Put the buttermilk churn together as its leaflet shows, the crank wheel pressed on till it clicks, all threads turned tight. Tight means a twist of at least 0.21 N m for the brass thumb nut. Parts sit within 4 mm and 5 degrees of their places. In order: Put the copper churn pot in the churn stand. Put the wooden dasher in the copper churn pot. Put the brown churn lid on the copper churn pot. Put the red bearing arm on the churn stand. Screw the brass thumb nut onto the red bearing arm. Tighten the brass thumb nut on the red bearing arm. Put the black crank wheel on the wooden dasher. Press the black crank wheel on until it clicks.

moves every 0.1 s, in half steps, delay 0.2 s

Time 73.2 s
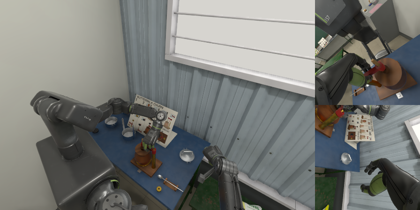C535 R577669371541587529461487591040t515519624i524574626m506574625r490540566l478539559e548626263 L493692407498600498558503581008t515466624i524442625m506442625r489458556l478459551e440638443

hold
R486508498498494501500t500496500i500504500m500504500 Lt502482494i498510497m500510496
R470520499495490503500 L496496500502498499500t500494498i499503499m500503499
R454532498491484504500 L496488500501492497500t500501500i500499500m500499500
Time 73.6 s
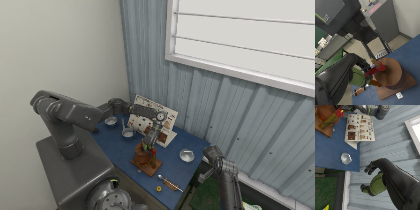C535 R577669371540587529461487591040t515519624i524574626m506574625r490540566l478539559e548626263 L493692407498600498558503581008t515466624i524442625m506442625r489458556l478459551e441638443

R441542497487478506500 L496478500500488496500t500503500i500497500m499497500
R429554495486472509500 L496464500499482494500t500504500i500495500m499495500
R420562495485470510500 L496454502500476491500t500510500i500489500m500488499r500500503l500501502
R416564496482468509500 L495444503500472491500t500508500i500491500m501491500r500501504l501502505
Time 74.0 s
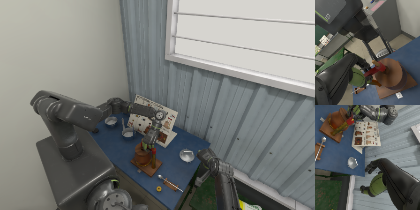C535 R566678370533590528449492586047t515516624i524578626m507578625r490540566l478539559e548629264 L493689407500600498553501585014t515469624i523440625m506440626r489458556l478459551e437637445

R416566496482468509500 L495438503499468489500t500505500r500502507l500501504e461472521
R415566494482468509500 L494440510501466488500t500501500r500500504e457468521
R415566494483468511500 L492444520501466488500r500499503l500500502
R416566496483468511500 L490454529500466487500r500500502
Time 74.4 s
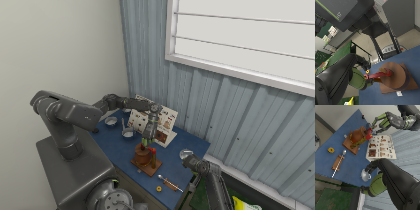C535 R548693368520595522430498571047t515516624i524578626m507578625r490540566l478539559e550633270 L493677408508600500532498595031t515477624i523430625m506430626r490459562l478460556e428631450

R416566496482468509500e511526555 L490466534498466487500r500500502l501500502
R416566496482468509500e509528560 L489476537499464489500
R416566496482468509500e506532564 L489484537501464488500r500501501l501500502
R418564495485470510500e502536564 L487492542501466488500r500501501
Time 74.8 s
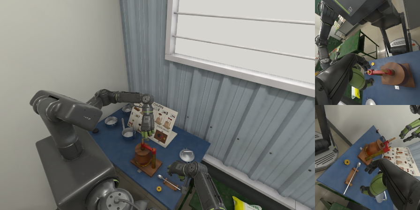C535 R530708367509599513415501552047t515516624i524578626m507578625r490540566l478539559e552639281 L492668415517598503506496600032t515477624i523430625m507430626r490459564l478460558e416628453

R427560495486472509500 L486496549501466488500
R447548497489480505500 L488500557500466487500l500501501
R468538498493488503500 L487502560500466487500
R484532499 L487502560501466488500
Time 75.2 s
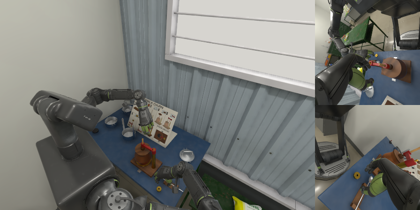C535 R513722366501600502405500532047t515516624i524578626m507578625r490540566l478539559e552646293 L490667425524597509479496598031t515477624i523430625m507430626r490460566l479460559e402629455

R495526498 L489502559501466488500e447500497
R498514496 L489500559501466488500e446496495
L487500560501466488500
L487502560501464488500
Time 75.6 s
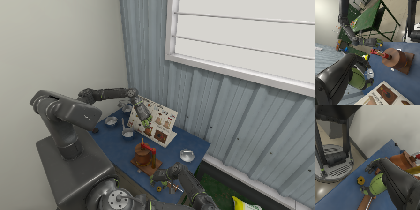C535 R510729365500600500404500529047t515516624i524578626m507578625r490540566l478539559e551649296 L488667439530594517454499589032t515477624i523430625m507430626r490460566l478461560e390629454

L487502560501464488500
L489500559501466488500
L489502559501466488500
L489502559503466488500
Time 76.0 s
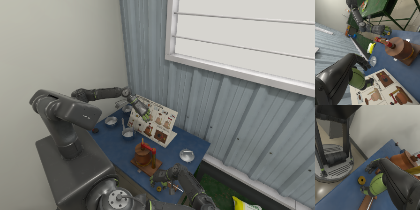C535 R510729365500600500404500529047t515516624i524578626m507578625r490540566l478539559e551649296 L485668453532591525432503574032t515477624i523430625m507430626r490460566l478461560e381630452

L489500556503468488500
L491500546502472490500
L492500539501476493500
L495500527499484494500
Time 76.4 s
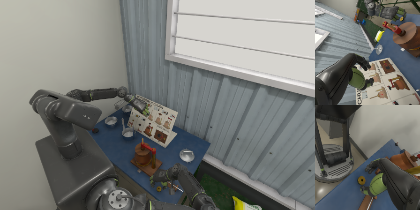C535 R510729365500600500404500529047t515516624i524578626m507578625r490540566l478539559e551649296 L483669466533588534417509555032t515477624i523430625m507430626r490460566l478461560e375630451

L497498517500490496500
hold
L497498499502498499500
L499498498
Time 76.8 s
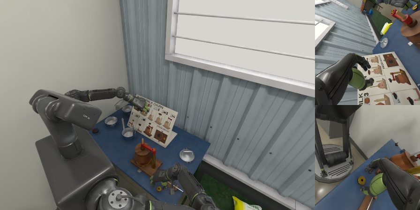C535 R510729366500600500404500529047t515516624i524578626m507578625r490540566l478539559e551649295 L482669472532587538412513546032t515477624i523430625m507430626r490460566l478461560e373631450

hold
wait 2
R501500497 L500498496
R503500496 L501498493
hold
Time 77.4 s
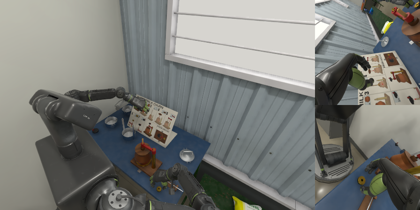C535 R510729365500600500404500529047t515516624i524578626m507578625r490540566l478539559e551649296 L482669473532587538412513545032t515477624i523430625m507430626r490460566l478461560e373631450

hold
hold
R498512496499498498500t500506500i500494500m500495500
R499526494
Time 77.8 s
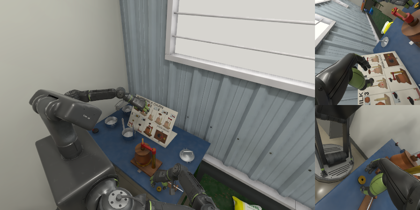C535 R510729365500600500404500529047t515516624i524578626m507578625r490540566l478539559e551649295 L482669472532587538412513545032t515477624i523430625m507430626r490460566l478461560e373631450

R500528496t500506500i500494500m500495500
R499524498t500504500i500494500m500495500
R499514498t500504500i500494500m500495500
Rt500504500i500494500m500495500
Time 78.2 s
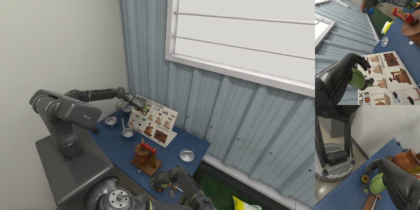C535 R510735365500600500404500528034t515522624i524570626m506572625r490540566l478539559e550652296 L482669472532587538412513545032t515477624i523430625m507430626r490460566l478461560e373631450

Rt500504500i500494500m500495500
Rt500504500i500493500m500495500
Rt500499500i500495500m500495500
Rt500502500i499497499m500499500
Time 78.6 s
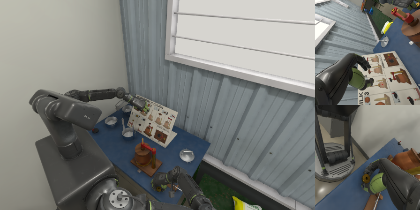C535 R510735365500600500404500528025t515525625i524565626m506566625r490540566l478539559e550653296 L482669472532587538412513545032t515477624i523430625m507430626r490460566l478461560e373631450

Rt501510498i499495498m500498499r500501498
Rt502518496i499493498m500496498r500500497l501500497
Rt502520494i498491497m499493497r500500497
Rr500500497
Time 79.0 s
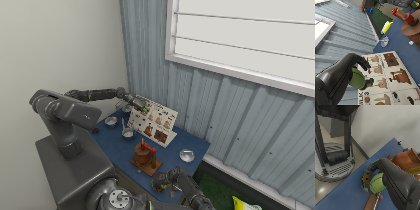C535 R510735365500600500404500528023t515526625i524563626m507565625r490540565l479539558e550653296 L482669472532587538412513545032t515477624i523430625m507430626r490460566l478461560e373631450

R498496496i498489497m499491497r500500497l501500498
R499482498r500500497l501501498
R498466501r500500497l500500498
R495454504500494500500t501518495r500500497l500500498
